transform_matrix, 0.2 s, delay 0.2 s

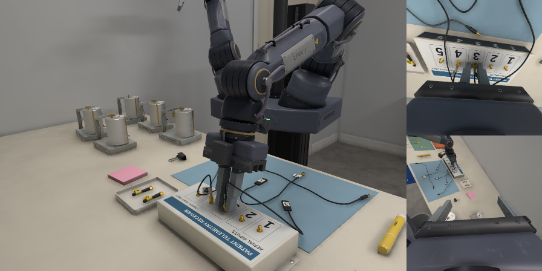R 387 -204 471, 68 43 -59, 71 -58 40, 110. L 704 270 58, 25 -3 -97, 11 99 0, 15. Camera 1085 553 346, -72 -62 -32, -65 76 -4
right matrix: 0.169 0.714 0.680 0.387 0.693 -0.577 0.433 -0.204 0.701 0.398 -0.592 0.471; gripper: 0.110
left matrix: -0.961 0.111 0.254 0.704 0.108 0.994 -0.027 0.270 -0.255 0.002 -0.967 0.058; gripper: 0.015

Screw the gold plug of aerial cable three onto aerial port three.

right matrix: 0.169 0.714 0.680 0.388 0.693 -0.577 0.433 -0.205 0.701 0.398 -0.592 0.471
left matrix: -0.638 -0.752 0.165 0.705 -0.727 0.659 0.193 0.268 -0.254 0.003 -0.967 0.058
